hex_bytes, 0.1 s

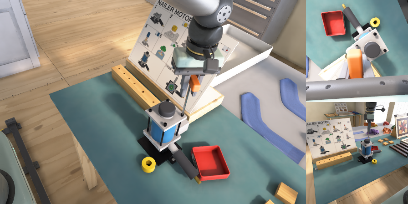R 131 382 429, 0 100 0, -99 0 -13, 19. Camera 1474, 7 71 70, 100 -9 0

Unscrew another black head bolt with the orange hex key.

80780D8007EE7FB51BFFF
